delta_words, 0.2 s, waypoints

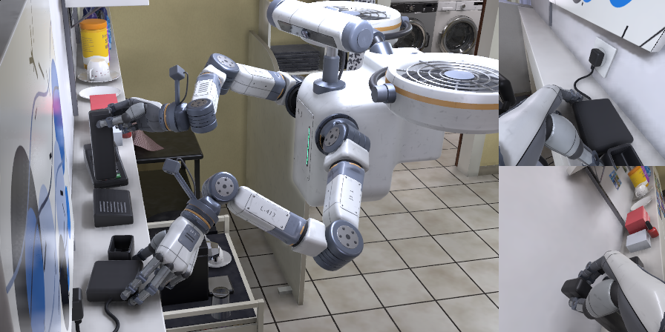R -310 505 1289, -91 20 -36, -37 0 93, 20, tips 16 28 126, 21 64 127, 4 63 126, -10 40 66, -22 39 60. L -191 665 937, -74 67 -5, -7 0 100, 96, tips 16 14 123, 25 -105 125, 6 -103 125, -10 -40 66, -22 -39 60. Camera 684, 1 43 90, 100 -2 0

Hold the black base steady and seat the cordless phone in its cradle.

R right 17 up 21 near 42 tipnear 1 ccw 16 tipleft 2 close 15t502522493i499486496m500490496r500499500l500500500 L right 5 down 1 away 10 tipaway 0 close 17t500449503i498530503m500525499r500500495l502500495
